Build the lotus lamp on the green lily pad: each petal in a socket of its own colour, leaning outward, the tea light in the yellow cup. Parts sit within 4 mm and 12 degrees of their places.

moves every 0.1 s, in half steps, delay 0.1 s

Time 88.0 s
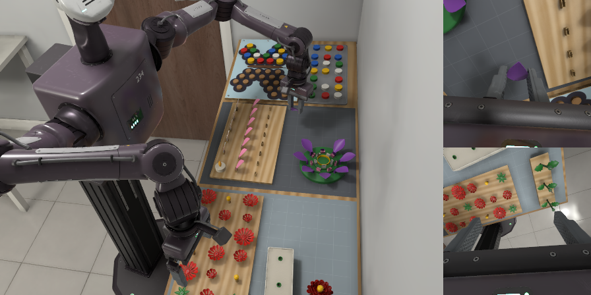C546 R466706361500600500459500409110e392619360 L544774543498600498429500571030e485677577

L526498455500608500500
L526498455502608501500
L526498455502608501500
L527498456499608502500
L527498456499608502500
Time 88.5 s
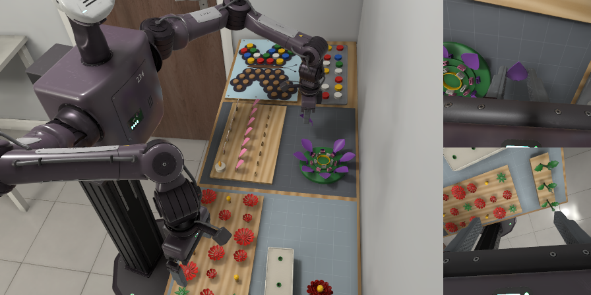C546 R466705361500600500459500409110e392619361 L552774530496600501526500597030e495680565

L527498456502608501500
L527498456502608499500e533490443
L527496458501602498500
L524498461500594500500
L517506472500572500500
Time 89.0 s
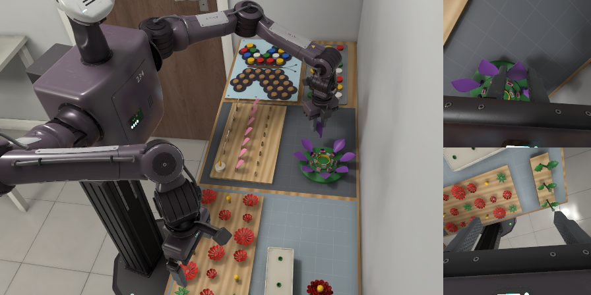C546 R466705361500600500459500409110e392619360 L561773518499600506596500528030e504678552

L509510482500546500500
L505512491500524500500e509496476
L499510498e508490481
Le505498489
hold
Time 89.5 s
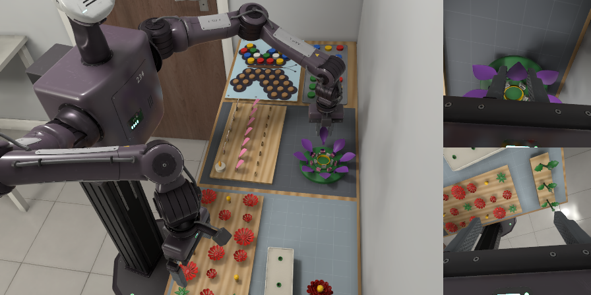C546 R466706361500600500459500409110e391619360 L564776513500600506599500488030e506676545

hold
L498498499
L498500499
L498506501498500499500
L498514501496500499500
L497520503494500498500
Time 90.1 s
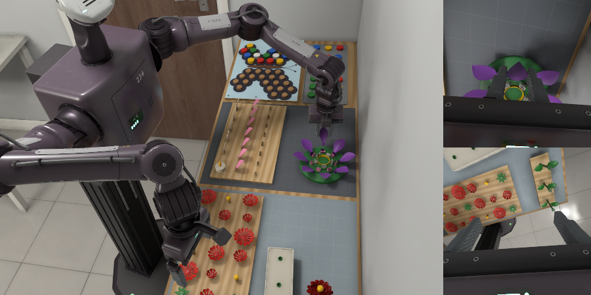C546 R466706361500600500459500409110e391619360 L564777513501600506599500489030e506677545

L497522503
L498518501498500499500
L498514499
L496512499
L496510499
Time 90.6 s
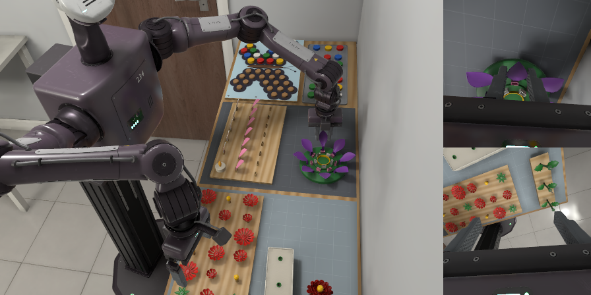C546 R466705361500600500459500409110e392619360 L564783513501600503599499489030e506680545

L498508501
L498504501
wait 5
L498498501
hold
hold
L498498501500500500510
L498498501500500500509
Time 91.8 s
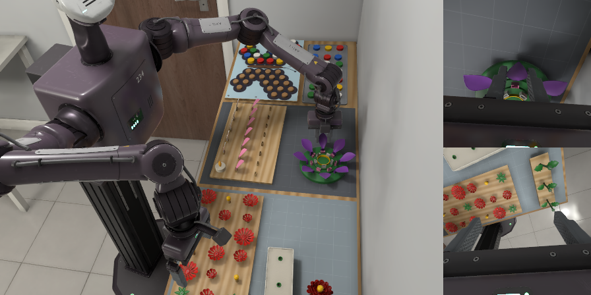C546 R466706361500600500459500409110e391619360 L564785513501600503599499489030e506681545

hold
hold
hold
hold
hold
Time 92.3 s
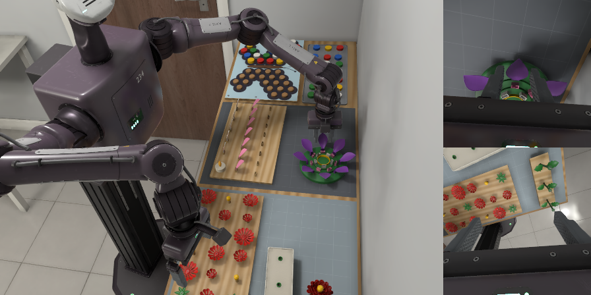C546 R466706361500600500459500409110e391619360 L564785514501600503599499489039e506681545

L496488501
L494472500500496500500
L488448497500482500500
L477436493500466500500
L463450491500442500500
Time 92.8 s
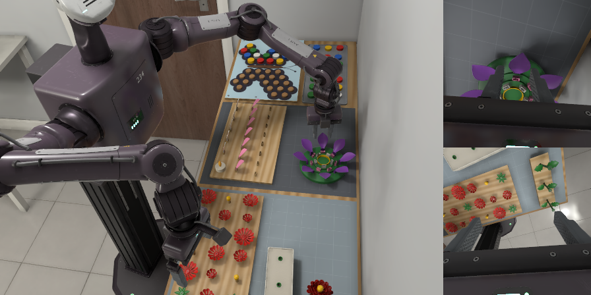C546 R466706361500600500459500409110e391619360 L562777513501600503600499498039e505678548

L449472489500418500500
L441490487500404500500
L440498485500400500500
L440498485499398502500
L440498483499396502500
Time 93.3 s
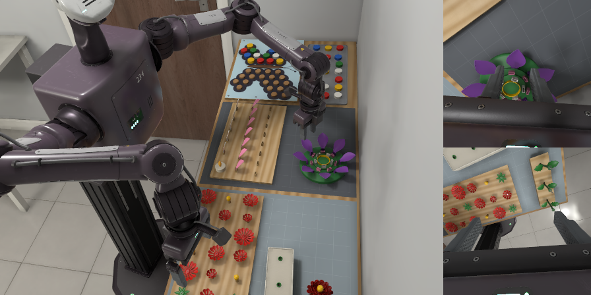C546 R466706361500600500459500409110e392619360 L548772509499600503569499573039e501678557

L438500484500396500500
L438500484500396500500e486504521
L439498482498396499500e489500516
L440498483500396500500
L440500485499396502500
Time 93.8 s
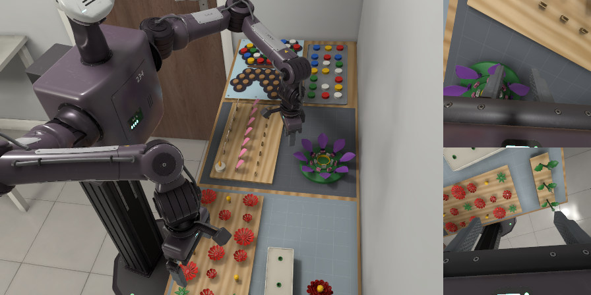C546 R466705361500600500459500409110e392619360 L532772504498600500476500597039e496680563

L440500485498396501500
L440498485500396500500
L440498485500396500500
L440500483500396500500
L440500483499396502500
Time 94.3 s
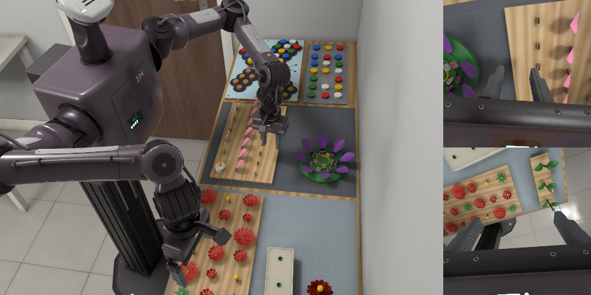C546 R466706361500600500459500409110e392619360 L515772500499600497405500532039e492682568

L440500485498396501500e498504499
L442498485500396500500
L440498485500396500500
L440500485500398500500
L444500486500402500500e518498480
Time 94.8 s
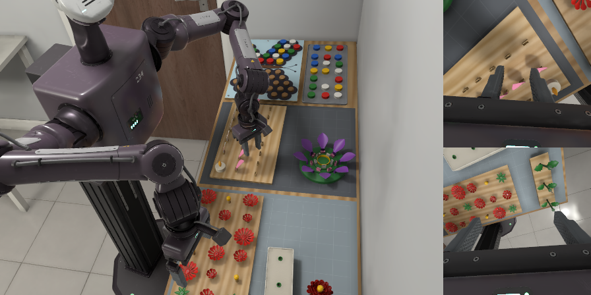C546 R466706361500600500459500409110e392619360 L499772495503600497422500438039e492685568

L450502487500410500500e524490474
L463512491500432500500e514506479
L473524494498454501500e504514487
L486524498498476499500
L493518502500492500500
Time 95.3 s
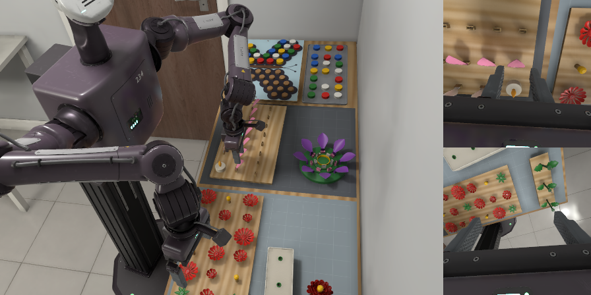C546 R466706360500600500459500409110e392619360 L489776492504600499476500403039e495686563

L498508501
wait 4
L499500502
hold
hold
hold
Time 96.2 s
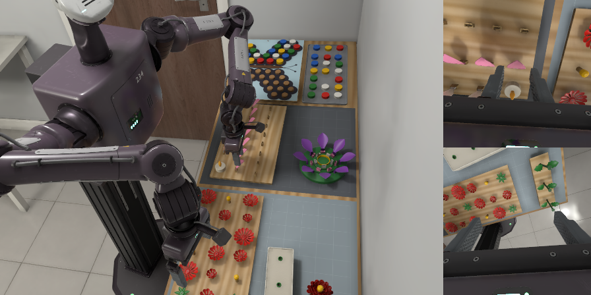C546 R466706361500600500459500409110e392619360 L488777492504600499477500403039e495687563

L499508502499500498500
L499516504499500496500
L497522503499500496500
L498526501
L498524501499502498500
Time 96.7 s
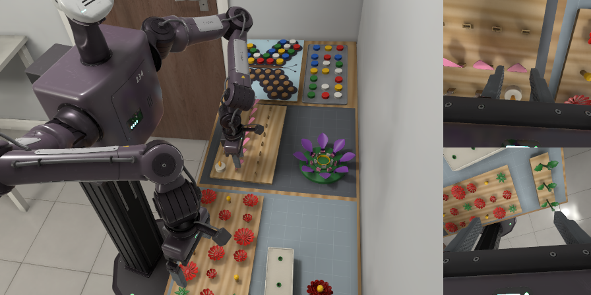C546 R466706361500600500459500409110e392619360 L488782493506600499477500403039e494689563

L499520502499502498496
L499512502
L498506499
hold
L498500501500500500496
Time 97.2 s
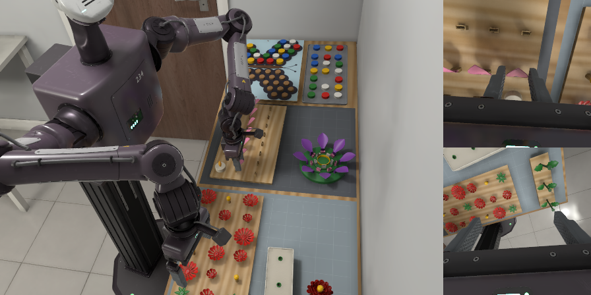C546 R466706361500600500459500409110e392619360 L488786493507600498476500403035e493690563

hold
L499500502500500500496
hold
hold
L498498501500500500496
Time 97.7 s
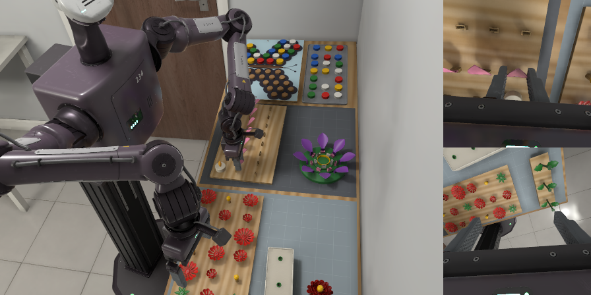C546 R466706361500600500459500409110e392619360 L488786493507600498476500403029e493690563

hold
L499498502500500500506
L500496500500500500506
L498496499500500500506
hold
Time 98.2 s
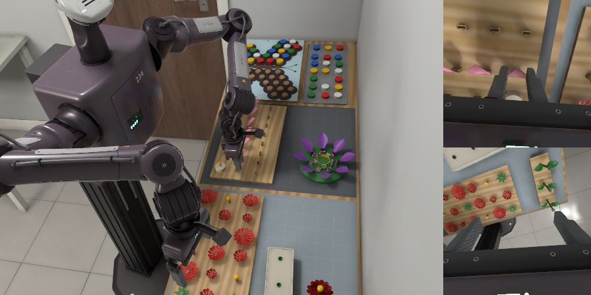C546 R466706361500600500459500409110e392619360 L489785493507600498476500403027e493690563

L498500501500500500506
hold
L499500502500500500506
hold
L498496501
L498486501
L500474500500498500506
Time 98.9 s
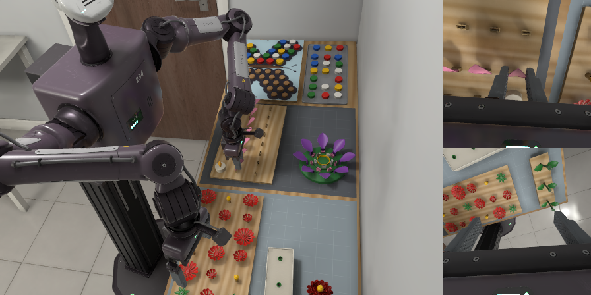C546 R466706361500600500459500409110e392619360 L488785493507600498476500403026e493690563

L506450502
L516434503500496500500
L541446504501488498500
L571468508501480498500
L599486510501474498500
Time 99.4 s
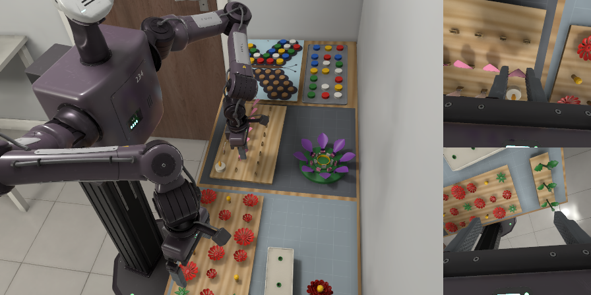C546 R466706361500600500459500409110e392619360 L495772493508600499483500401026e494685565

L618496511499468498500e508486494
L623498513499466498500e515486486
L623498513499466496500e517496478
L623498513501468496500
L623498513501468496500
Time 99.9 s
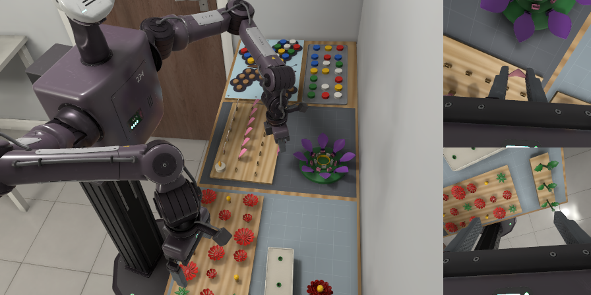C546 R466705361500600500459500409110e392619360 L529771497509600501514499401026e496682563

L623498513499466496500
L623498513502466494500
L617498513501468496500
L605498510501470496500
L579504508501478496500
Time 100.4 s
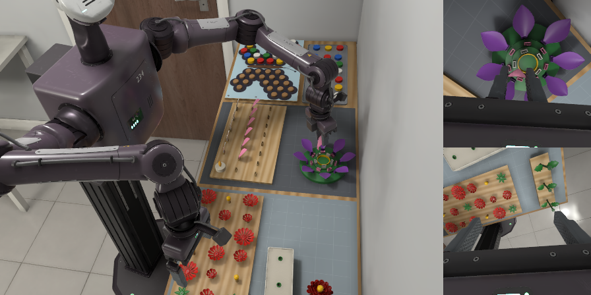C546 R466706361500600500459500409110e392619360 L563771500510599504545499411026e504683549

L550512506501486496500
L524512505
L506508502
hold
hold
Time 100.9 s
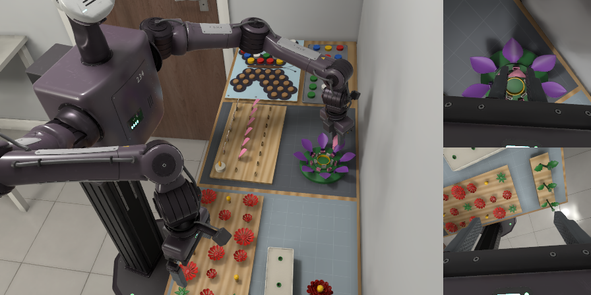C546 R466706361500600500459500409110e391619360 L573774501512599506553499415026e507685538

hold
hold
hold
L496498499
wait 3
L496508501499500502500
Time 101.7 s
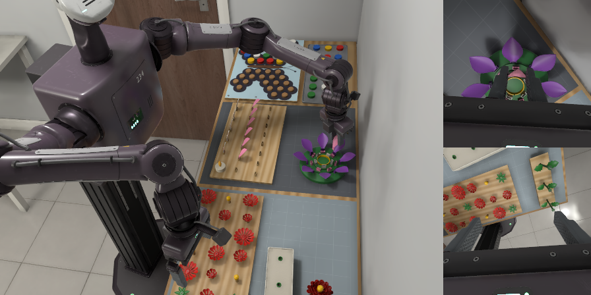C546 R466706361500600500459500409110e391619360 L573774501512599506553499415026e507685538

L496516501
L498520501499500502500
L498522499
L496520499499500502500
L498514501
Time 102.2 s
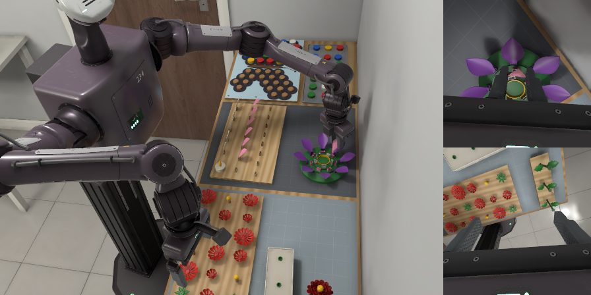C546 R466706361500600500459500409110e391619360 L573778501510599506553500415026e507687536

L498512501
L496510501
L498508501
L498504501
hold
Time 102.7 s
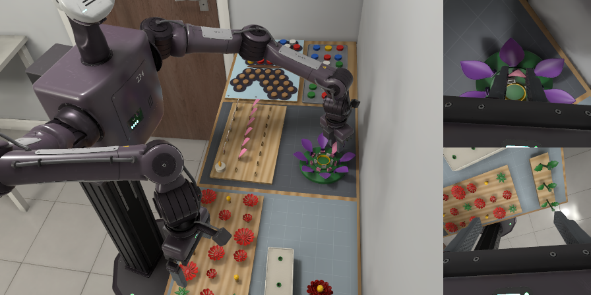C546 R466706361500600500459500409110e391619360 L573782501509599506553500415026e507688534

hold
hold
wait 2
Le503494490
hold
hold
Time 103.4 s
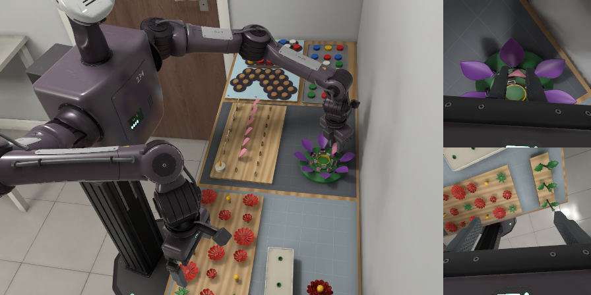C546 R466706361500600500459500409110e391619360 L573783501509599506553500415026e507688533

hold
L498498501500500500510
L498498501500500500509
L496498501
hold
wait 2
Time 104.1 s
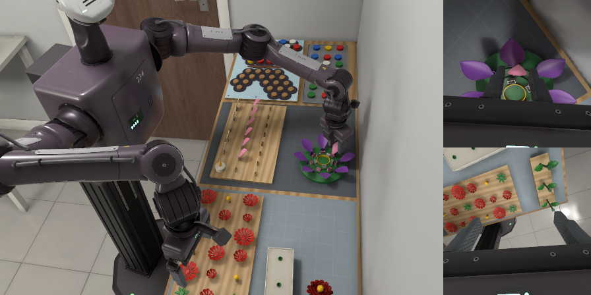C546 R466706361500600500459500409110e391619360 L573783501509599506553500415035e507688534

L498492501
L498480501
L493462502
L487446502500502500500
L468452503500508500500
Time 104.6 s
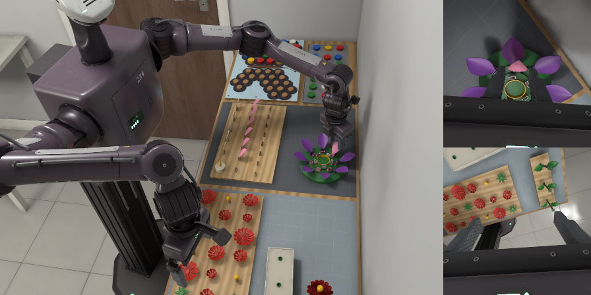C546 R466706361500600500459500409110e391619360 L573777501509599506552500415035e507686536

L441472504500516500500
L413490506499522502503
L392498506499528502500
L381500507499532502500e467492570
L377500508499534502500e464488567
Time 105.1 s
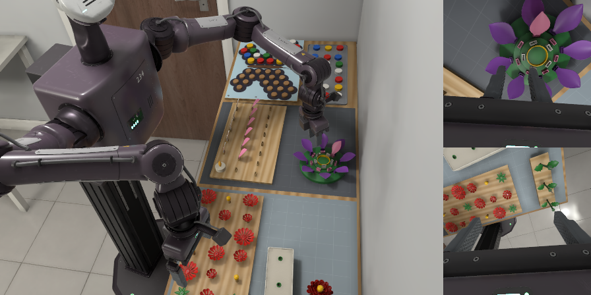C546 R466706361500600500459500409110e391619360 L551771502510599504534500406037e502684554

L375500507499534502500e465490556
L376500505499534502500
L376500505499534504500
L375500507499534504500
L379500506499534502500
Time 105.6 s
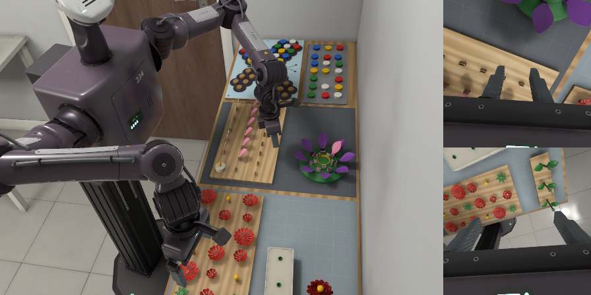C546 R466706361500600500459500409110e392619360 L517771504509600500502500400038e491680570

L386500506501532502500
L405508506501526502500
L434520504499518502500
L462526501499510502500
L483522501500504500500
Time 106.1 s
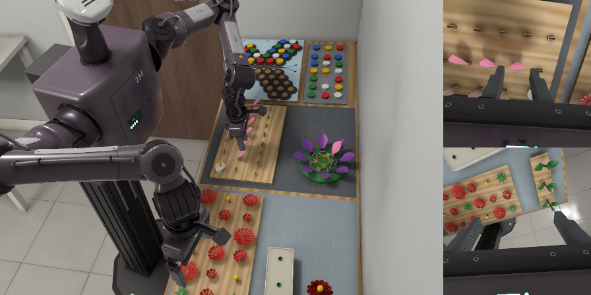C546 R466706361500600500459500409110e392619360 L492774506508600498478500402038e484680577

L493514502
L498504501
hold
hold
hold
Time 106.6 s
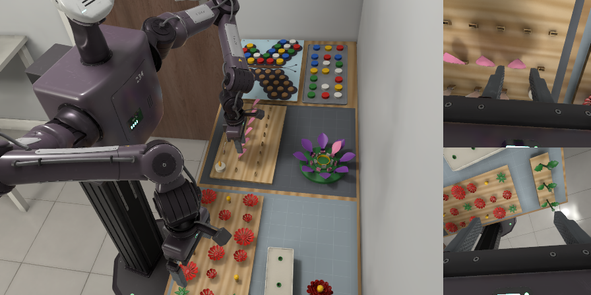C546 R466706361500600500459500409110e392619360 L491777506508600498477500403038e484681577

L500500500
L502500499
hold
hold
hold
L498508501
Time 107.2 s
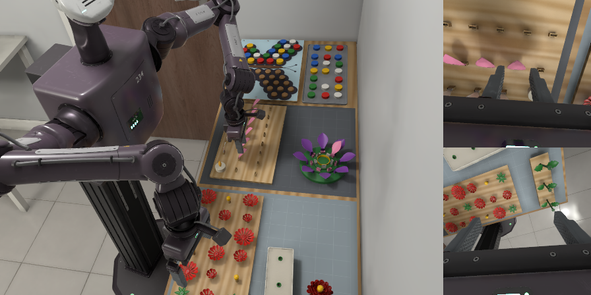C546 R466706361500600500459500409110e392619360 L492777506508600498477500403038e484681576

L498516501
L498522501
L498526499
L498526501
L498520501500502500496
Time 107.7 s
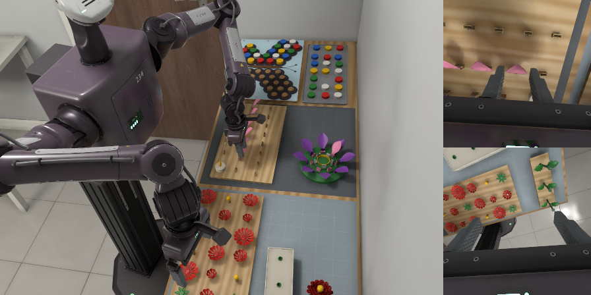C546 R466706361500600500459500409110e392619360 L491784506508600498477500403038e485684575

L500512500e506502493
L498506499e506500493
Le503500497
L498500501500500500496
hold
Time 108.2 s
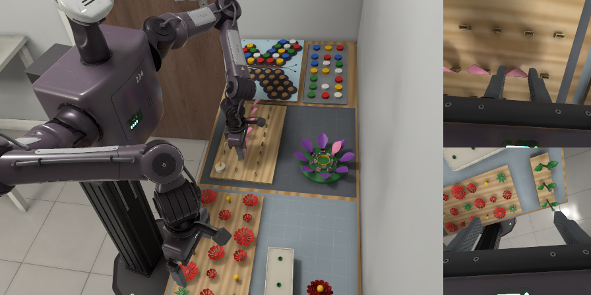C546 R466705361500600500459500409110e392619360 L491786506508600498476500403031e485684575

L499500502500500500496
hold
L499498502500500500496
hold
L498498499500500500496
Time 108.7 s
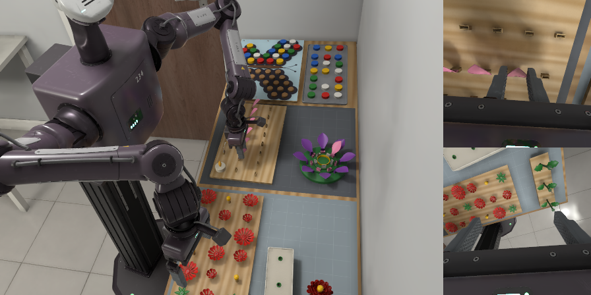C546 R466706361500600500459500409110e392619360 L492786506507600498476500403029e485684575

L498496499500500500506
L498496499500500500506
hold
L498498499500500500506
hold
L498500501500500500506
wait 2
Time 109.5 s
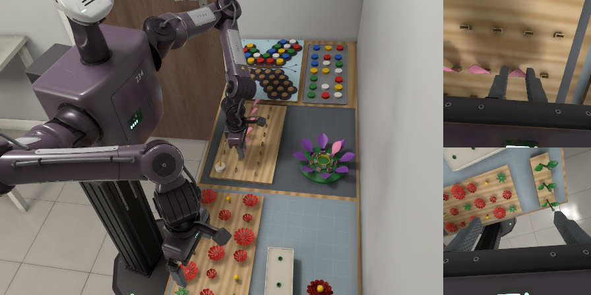C546 R466706361500600500459500409110e392619360 L491785506507600498476500403026e485684575

L500498500500500500506
hold
L498492499
L498482501
L502462501
L506438500
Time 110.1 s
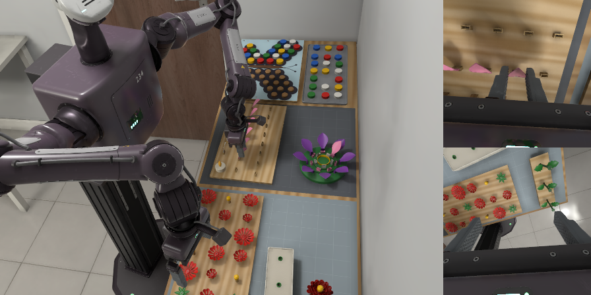C546 R466706361500600500459500409110e392619360 L492782506507600498476500403026e485682576

L526438495501500498500
L555458489501502498500
L584480483499504498500
L606494479499504498500
L619498476499504498500e536506463
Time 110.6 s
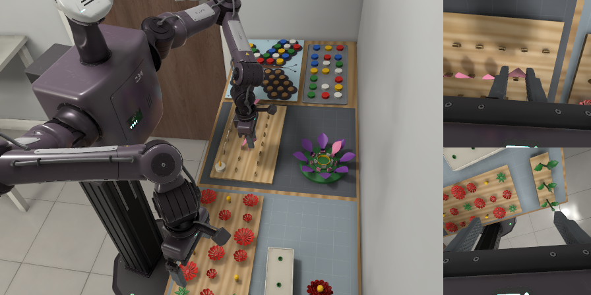C546 R466706361500600500459500409110e392619360 L507771503509600497475500403026e489681572

L622498475499504498500e541504454
L619498476499504496500e540506449
L617498476499504496500e539508445
L619498476499504496500e539508436
L622498475499504496500e540506426
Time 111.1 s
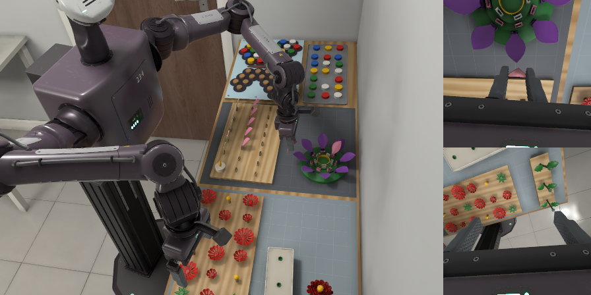C546 R466706361500600500459500409110e392619360 L538771496510599496471499404026e497682562

L617498476499504496500e538502421
L612498479499504496500
L592500483499504496500
L564508489
L535512494
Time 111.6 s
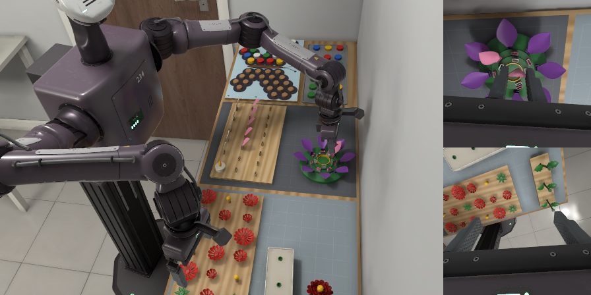C546 R466706361500600500459500409110e392619360 L570771490512599495467499406026e507682541

L513510498
L501508502
hold
hold
hold
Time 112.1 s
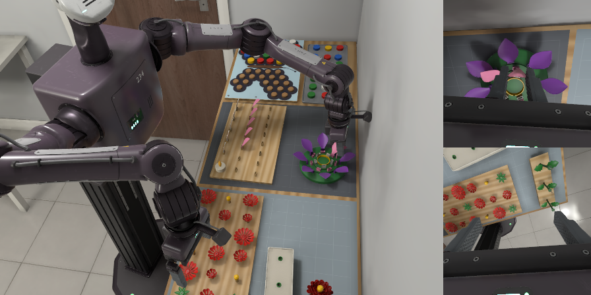C546 R466706361500600500459500409110e391619360 L575774489513599495467499406026e508684535

hold
hold
L494498500
hold
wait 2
L498506501500502500500
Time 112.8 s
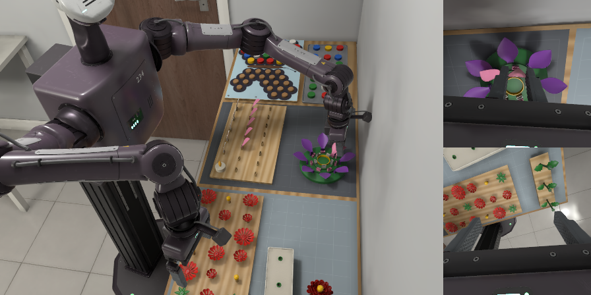C546 R466706361500600500459500409110e391619360 L574774489513599495467499406026e508684535

L498514501
L498520501499502502500
L498520501
L498518501
L498516501
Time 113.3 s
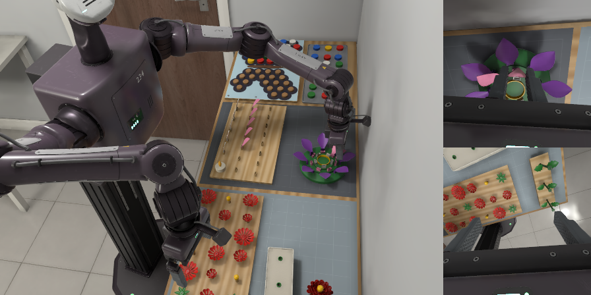C546 R466706361500600500459500409110e391619360 L575779489512599494466499406026e508685533

L496512499
L498510501
L498508501
L496504501
hold
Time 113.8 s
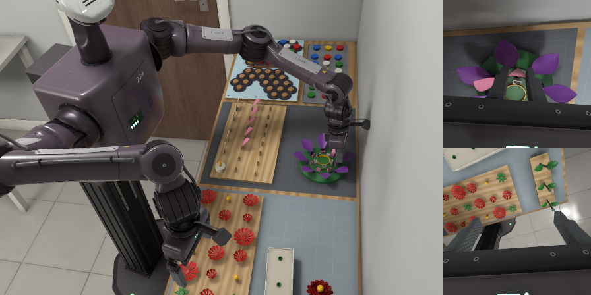C546 R466706361500600500459500409110e391619360 L575782489512599494466499406026e508687531

L498498501
hold
hold
L498498501500500500510
L498498501500500500509
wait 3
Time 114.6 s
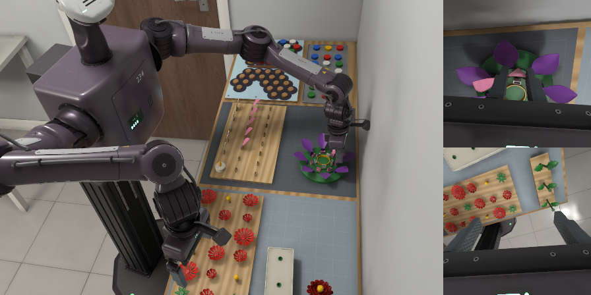C546 R466706361500600500459500409110e391619360 L575782489512599494466499406026e508687531

hold
L496492501
L495480503
L486464506
L470448510
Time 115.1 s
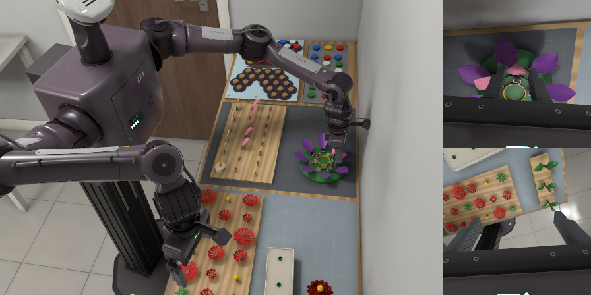C546 R466706361500600500459500409110e391619360 L575781489512599494466499406035e508687532

L448450520501498502500
L423470530501496504500e482484568
L401492538501496504503e474490576
L393498540503496505500
L388500540503496505500
